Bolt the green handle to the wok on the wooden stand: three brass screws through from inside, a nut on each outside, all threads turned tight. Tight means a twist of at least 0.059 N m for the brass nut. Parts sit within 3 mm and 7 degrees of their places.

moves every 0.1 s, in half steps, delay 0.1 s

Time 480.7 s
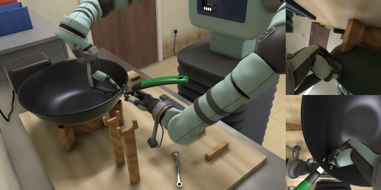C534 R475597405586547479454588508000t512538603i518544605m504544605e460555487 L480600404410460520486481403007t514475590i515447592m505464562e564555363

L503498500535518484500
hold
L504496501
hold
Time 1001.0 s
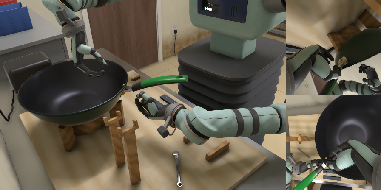C534 R467579404583546468449586492014t513526604i518553605m504553605e457548494 L489599398432448551524418448008t514475590i515446591m505464562e597604381

Lt500499500i500502500
L501498506508502496500t501496498i501505498m500500499
L498498506514502491500t500499500i500501500m500499500
L497498508521502486500t501495498i501505498m500500499
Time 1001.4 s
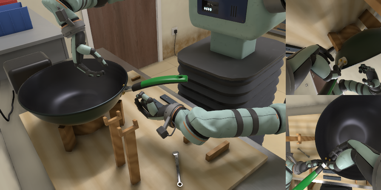C534 R467579404583546468449586492014t513526604i518553605m504553605e457548494 L488599399431448550523419446006t514474590i515448591m505464562e597604381

L496500509526504482500t501489495i502511495m500500498
L496500509529504482500t500501501i500499501m500500501
L496498509529504482500
L496498509529504482500
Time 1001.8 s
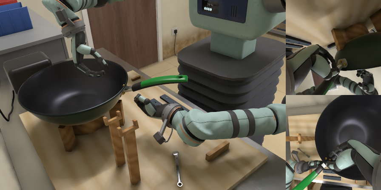C534 R467579404583546468449586492014t513526604i518553605m504553605e457548494 L487600400426448542512428431000t515467587i516455588m505464561e596603381

L496500509529504482500
L496498509529504482500
L496498509529504482500t500501500
L496500509527504481500
